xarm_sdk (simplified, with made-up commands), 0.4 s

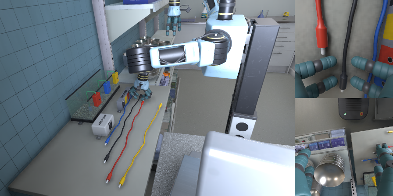R 317 -141 1246, 0 0 -100, 0 100 0, 112, tips 19 -66 131, 19 66 131, -19 66 131, -19 -66 131. L 451 109 907, 19 6 -98, 97 16 20, 20, tips 19 18 109, 19 -18 109, -19 -18 109, -19 18 109. Base. Camera 51 945 1465, 33 -79 -51, -93 -36 -5
right.set_servo_cartesian([317.1, -141.3, 1245.5, 180.0, -0.1, 180.0])
right.set_gripper_position(850)
right.move_thumb(18.6, -65.9, 131.2)
right.move_index(18.6, 65.7, 131.2)
right.move_middle(-18.6, 65.7, 131.2)
right.move_ring(-18.6, -65.7, 131.2)
left.set_servo_cartesian([451.4, 108.6, 907.3, 168.6, -1.7, 99.6])
left.set_gripper_position(150)
left.move_thumb(18.6, 18.0, 108.8)
left.move_index(18.6, -17.9, 109.0)
left.move_middle(-18.6, -17.7, 108.8)
left.move_ring(-18.6, 18.3, 108.7)
base.move(0.0, 0.0, 0.0)

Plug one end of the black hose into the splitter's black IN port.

right.set_servo_cartesian([317.0, -141.2, 1245.4, 180.0, -0.2, 180.0])
left.set_servo_cartesian([442.2, 107.1, 898.5, 179.0, -1.6, 99.8])
left.set_gripper_position(147)
left.move_thumb(18.6, 18.1, 108.9)
left.move_index(18.6, -17.7, 109.2)
left.move_middle(-18.6, -17.7, 109.2)
left.move_ring(-18.6, 17.8, 109.2)
